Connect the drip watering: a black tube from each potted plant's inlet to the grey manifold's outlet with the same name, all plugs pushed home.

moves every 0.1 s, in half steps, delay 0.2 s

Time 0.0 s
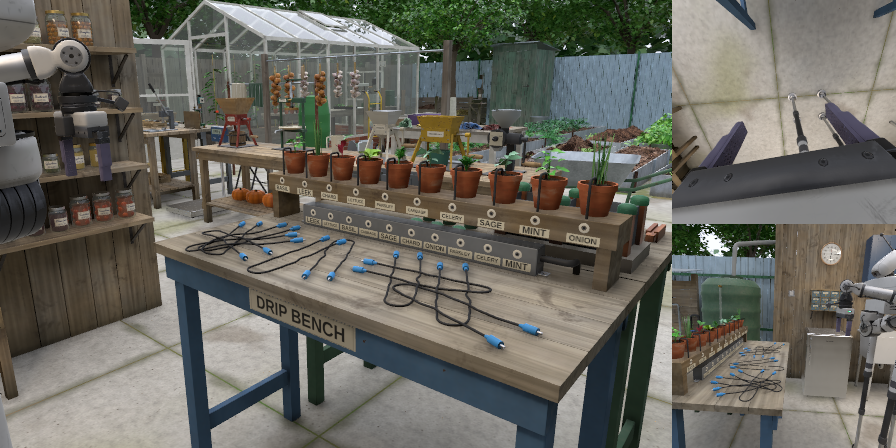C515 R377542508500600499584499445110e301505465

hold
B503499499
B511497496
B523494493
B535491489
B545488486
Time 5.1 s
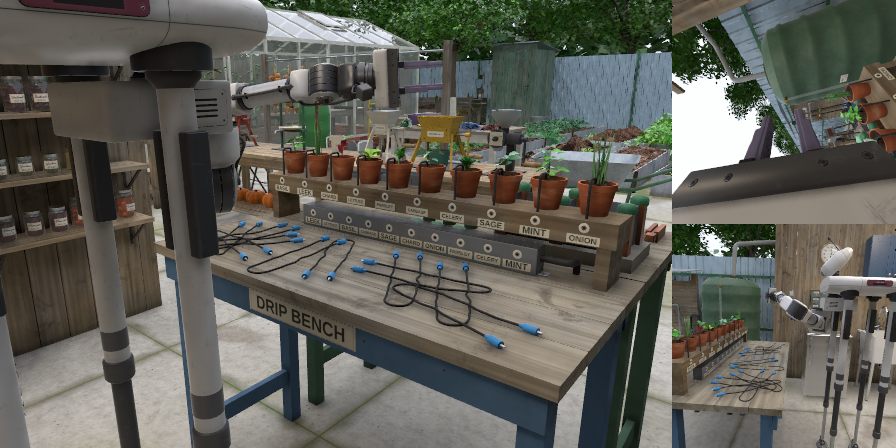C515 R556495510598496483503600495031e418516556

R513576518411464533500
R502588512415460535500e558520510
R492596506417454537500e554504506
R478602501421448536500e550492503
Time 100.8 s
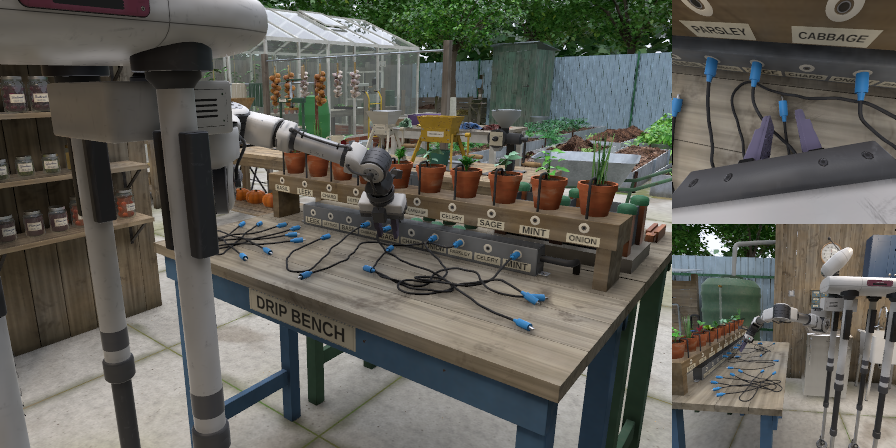C515 R537595575519587546593500463032e440519561

hold
R508498500500502500500
R516498502500506500500
R522500503500510500500
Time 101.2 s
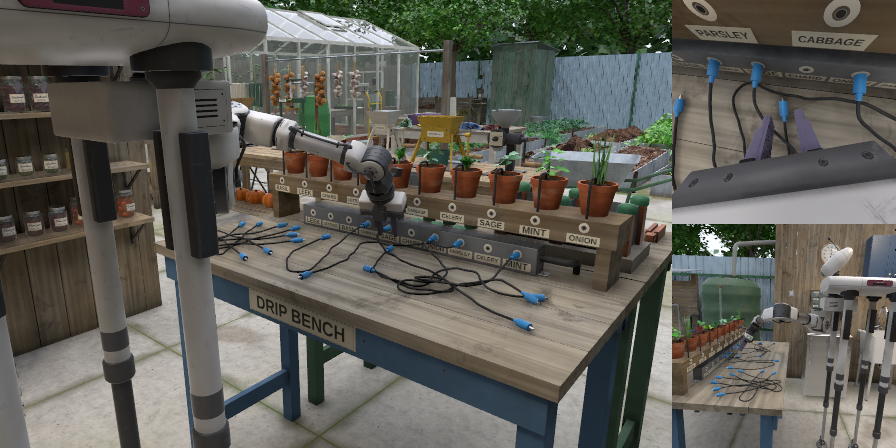C515 R537594575519587546593500463030e440518560

R522500505500512500500
R522502505500512500500
R522506503500510500500
R514520502500506500500
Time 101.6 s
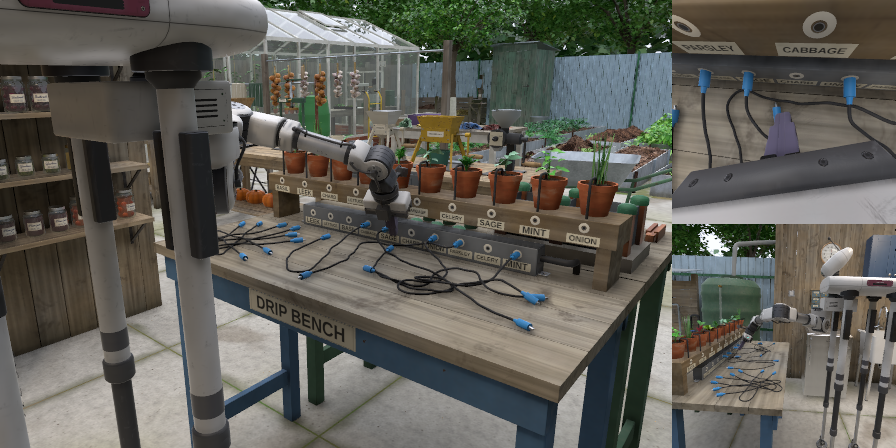C515 R540594575521587545591500458000e441519561

R506536500e510514504
R502540500
R498534502
R486520508
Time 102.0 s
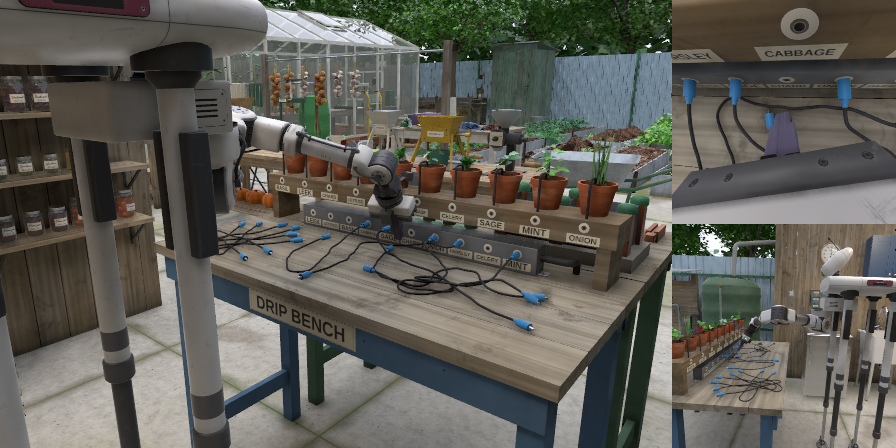C515 R544597576524587544588500453000e444522561

R474508515500500500525
R468502517
R470500515500500500530e470492497
R480500509
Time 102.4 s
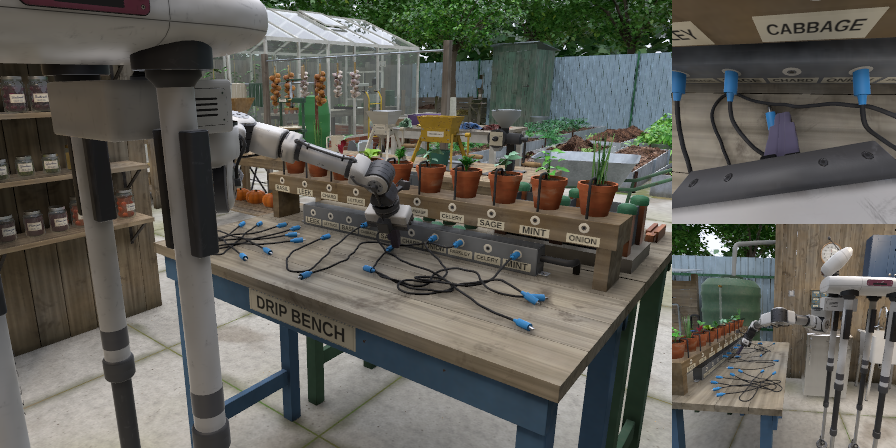C515 R541603577524587544588500453000e442525562

hold
hold
hold
hold
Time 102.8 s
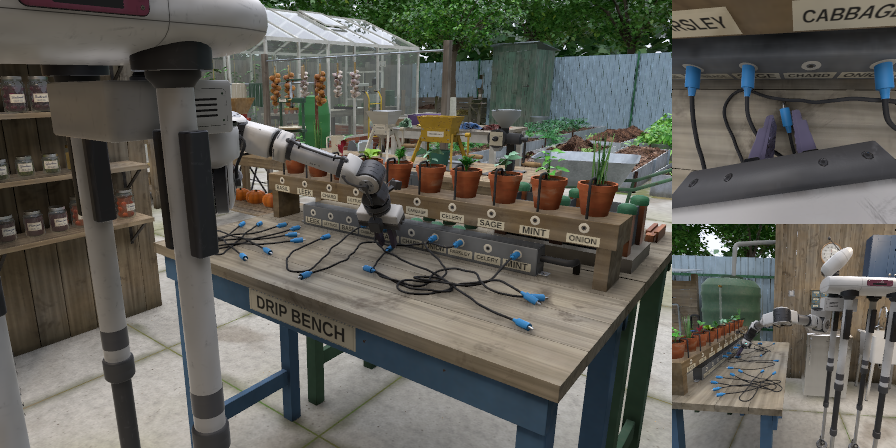C515 R537603579524587544588500452030e437524561

hold
R502506500
R502514500
R502520500
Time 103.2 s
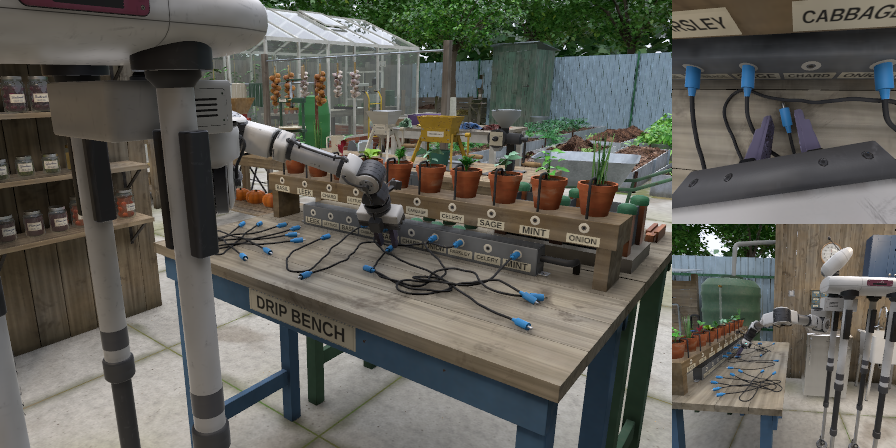C515 R537603579524587544588500453030e438524561

R502518498
R502510498
R502504498
hold
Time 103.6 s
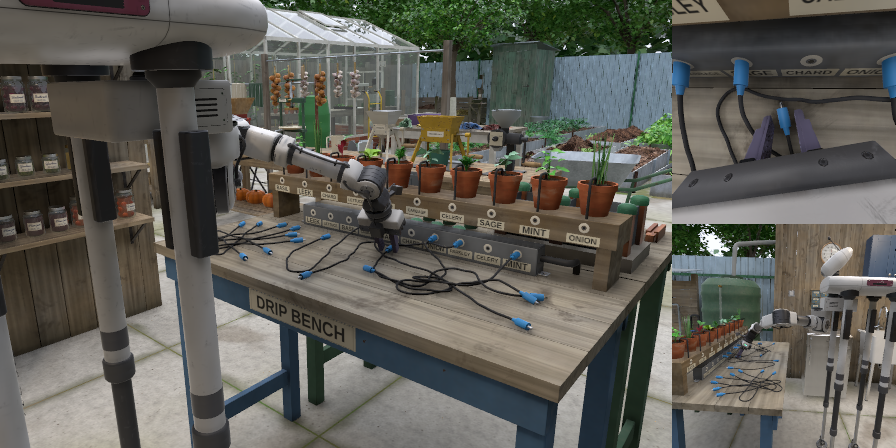C515 R538606579524587544588500453030e438526562

R500502500500500500470
hold
hold
hold
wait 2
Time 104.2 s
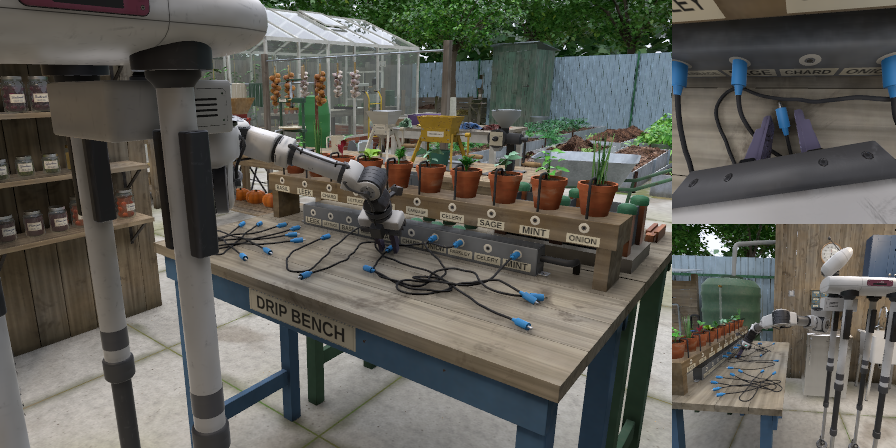C515 R538607579524587544588500452029e439526562

hold
R500500500
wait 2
R496494496
R494484492
R498466484500502500500e494476496
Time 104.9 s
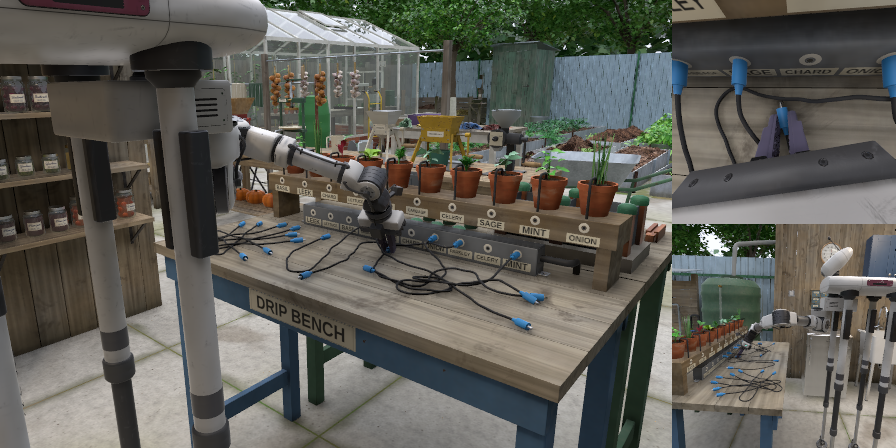C515 R538607579524587544588500452013e439526562

R505452474e502466494
R525444457500504500500e520464493
R548444445500508500500e540470495
R570456432500510500500e566478496
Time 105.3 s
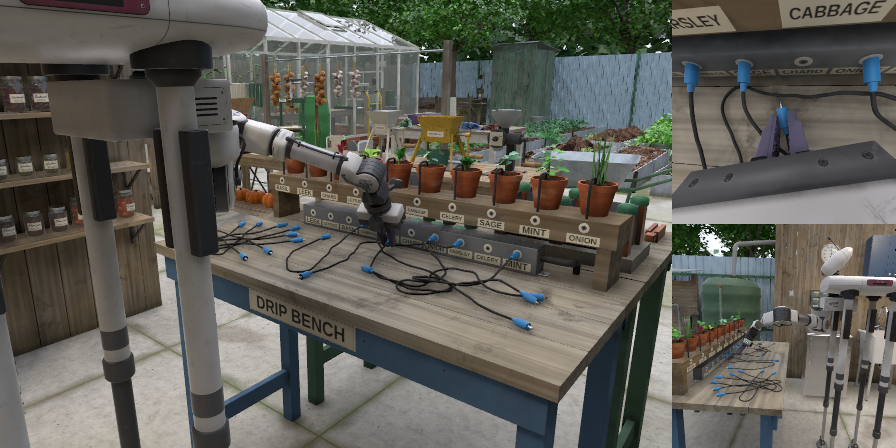C515 R537602577524587544588500452013e438522561

R582472424500512500500e584490495
R588486417500514500500e592500493
R590496415500514500500e596508489
R590502415500514500500e600512483
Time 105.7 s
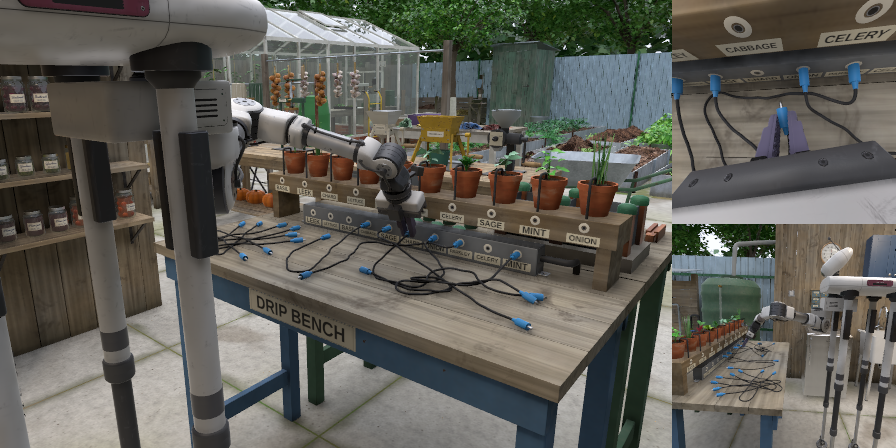C515 R551591562527587542584500446013e450517560

R590506417500514498500e595516479
R584512433500512498500e585518477
R575518454500508500500e575518476
R559522482500506500500
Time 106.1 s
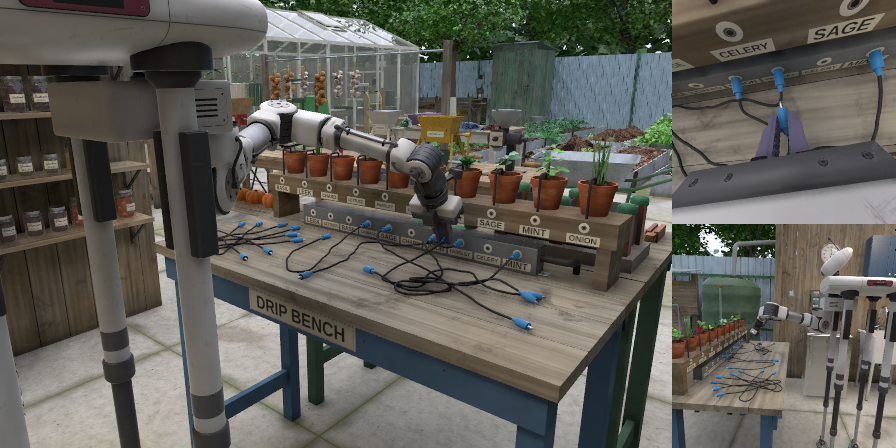C515 R570591543531587539578500437013e471519557

R544524507
R529520517
R516512516
R508506508
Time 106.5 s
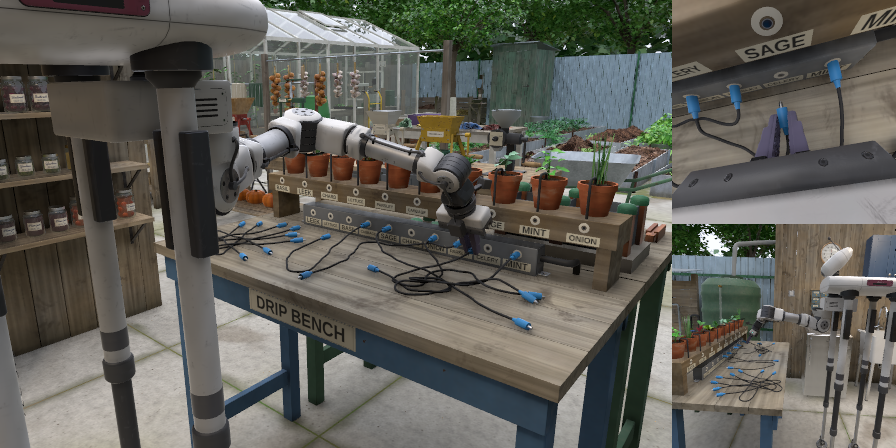C515 R583596539533587538575501434013e484524552

R502502502
hold
hold
hold
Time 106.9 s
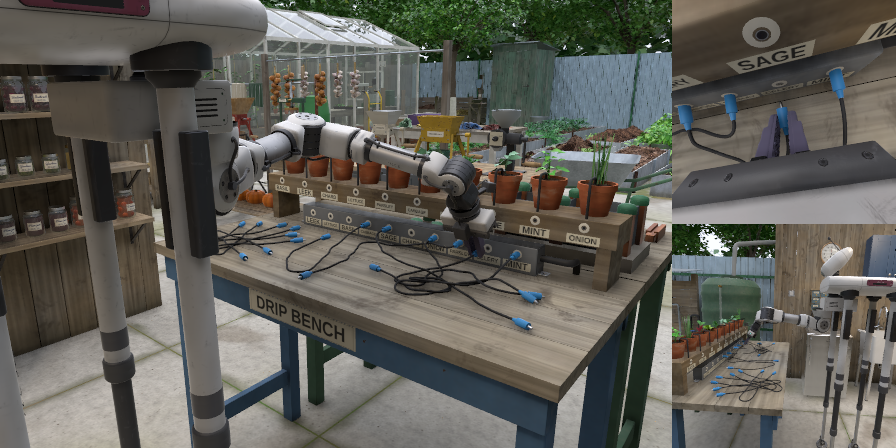C515 R586597540533587538575500434013e485526552

hold
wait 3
R508498506498500500500
R516500514
R520500515
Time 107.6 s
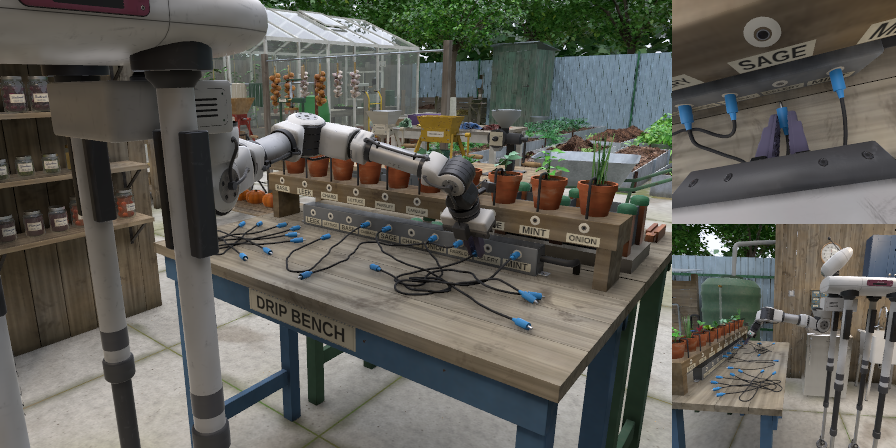C515 R586597540533587538575500434013e485526552

R518500515500498500500e512498494
R514500516
R512500516
R512500514
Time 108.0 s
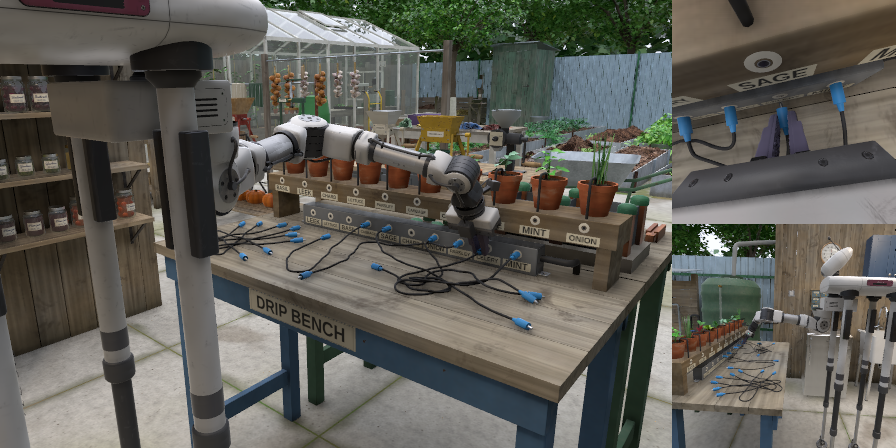C515 R589597543533587537575500434013e487526551

R510500516
hold
hold
hold
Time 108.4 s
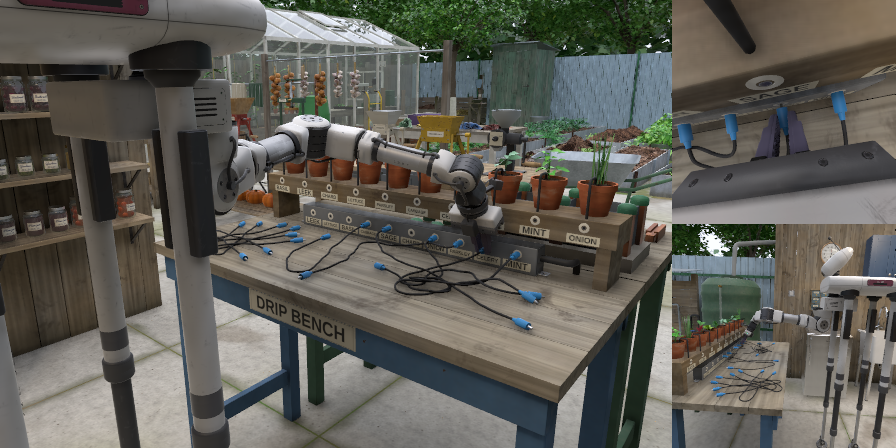C515 R591597545532588536575500434013e488527551

R513502518
R517502524
R521504527
R523504531
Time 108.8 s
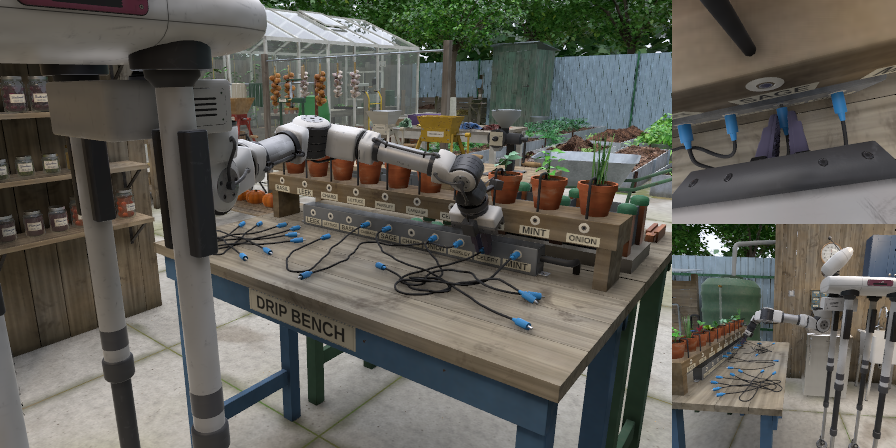C515 R591597545532588536575500434013e488527551

R521504527
R519502525
hold
R517502524
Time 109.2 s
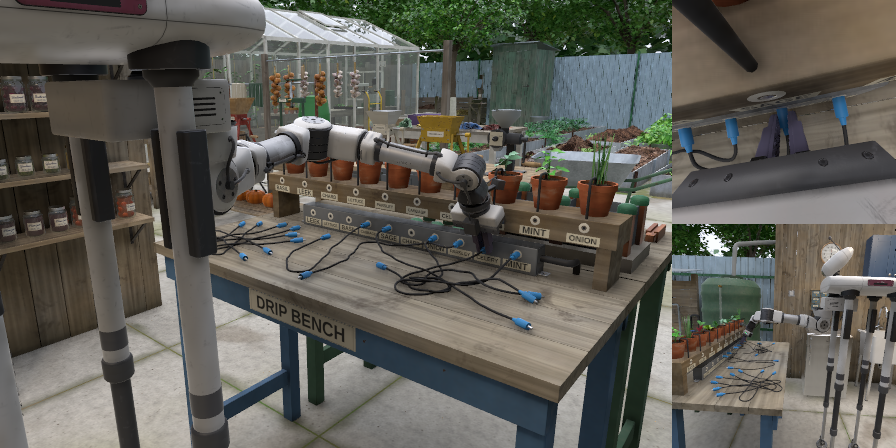C515 R592597546530588535575500434013e489528550

R508502514
R498500502e494490502
R496500500
hold
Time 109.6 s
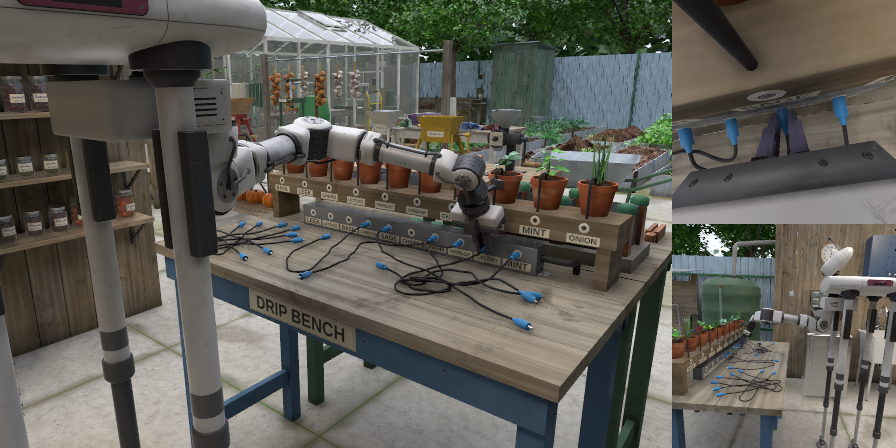C515 R592597546531588536575500434013e489528550

hold
R498500500500498502519
hold
R496500500500500500500
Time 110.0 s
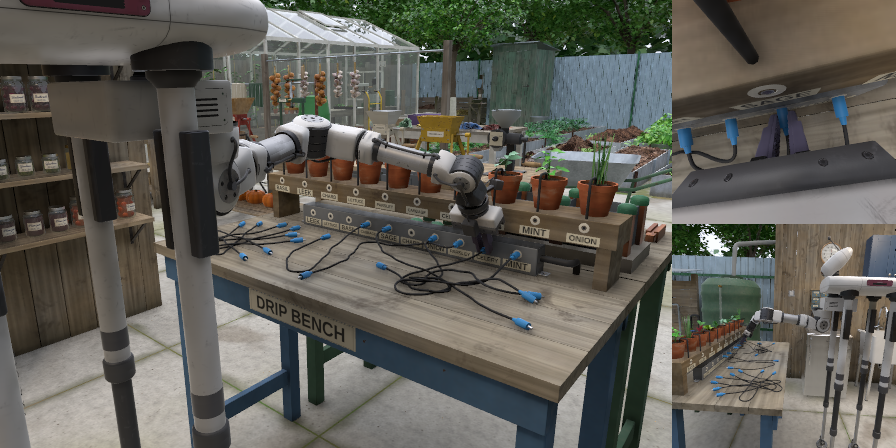C515 R592597546533587537575500434013e488527551

hold
hold
hold
hold
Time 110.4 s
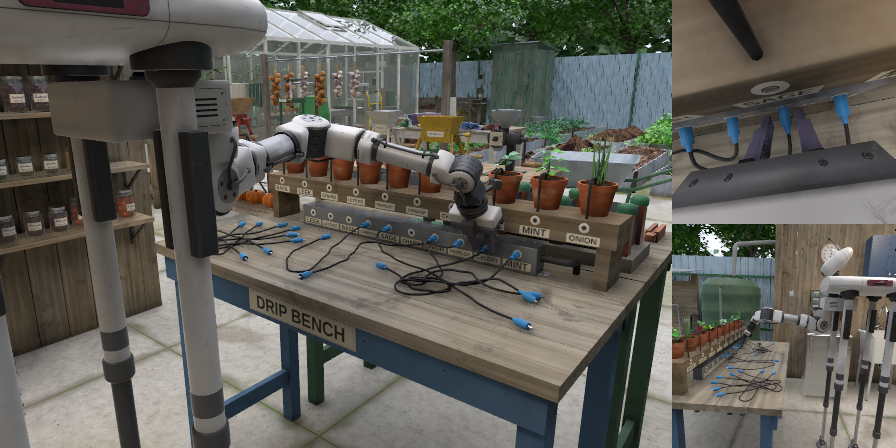C515 R591597546533587537575500434032e488527551

hold
R498494496
R494486490
R485478478500504500500
R481472469500510500500
R485472456500524500500
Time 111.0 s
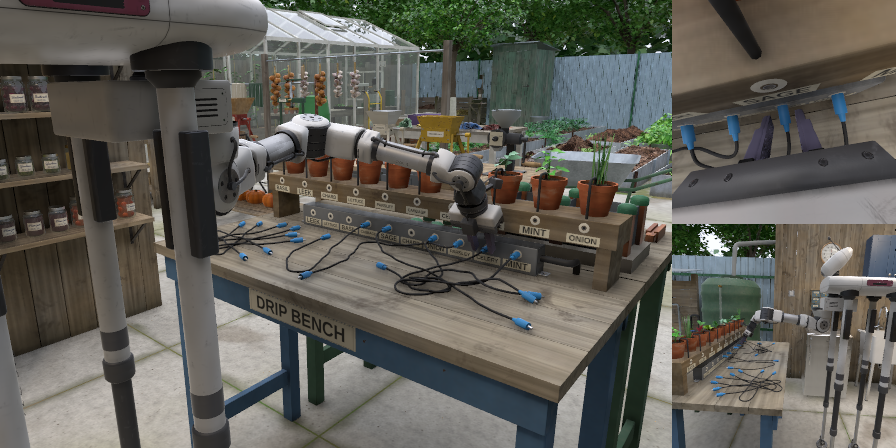C515 R591596545533587537575500434032e488526551

R488480444500538500500e478480507
R496490432500556500500
R502498428500568502500
R508502428500574502500e482514511
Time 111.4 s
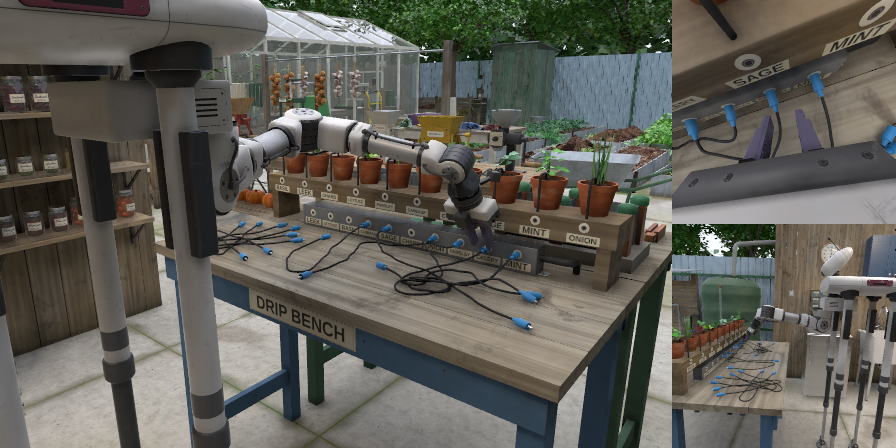C515 R588591536539587531563500422032e483522552

R512502434500574500500e492516506
R516502437500574500500e494520506
R518502443500576500500e506528502
R522502449500576500500
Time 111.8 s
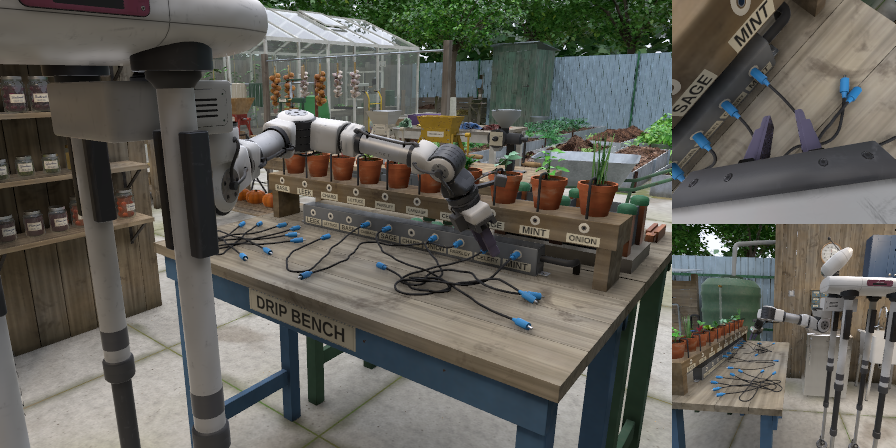C515 R589590521549587507515500401032e480524554

R525502453500576500500
R527506457500576500500
R527512459500574500500
R523518461500570498500e553540472
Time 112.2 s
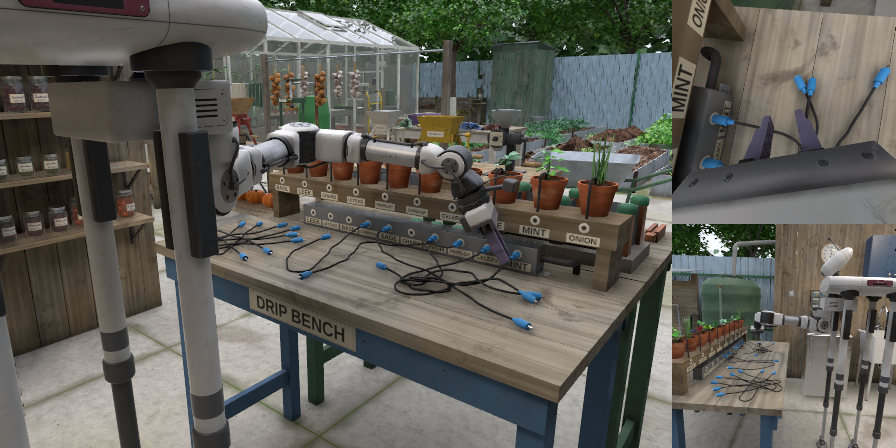C515 R593591509545587480460500408032e483532554

R517520465500562498500
R509518474500544500500
R503512482500528500500
R502506492
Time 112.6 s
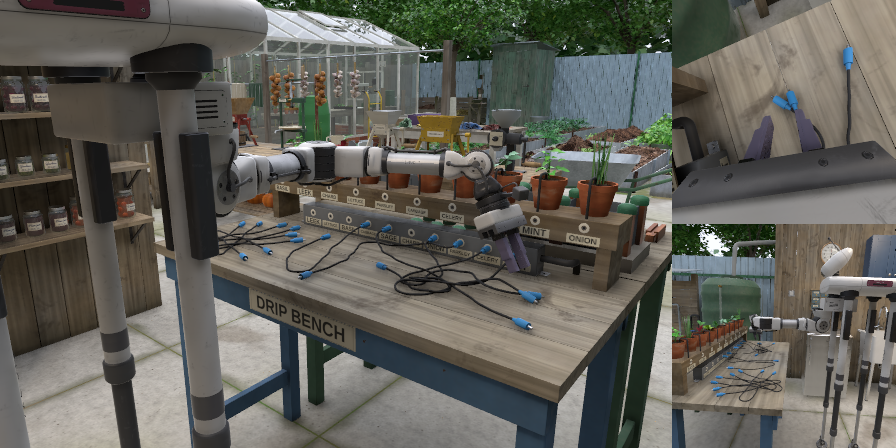C515 R598594501530587460420500440032e493542548

R500502498
hold
hold
hold
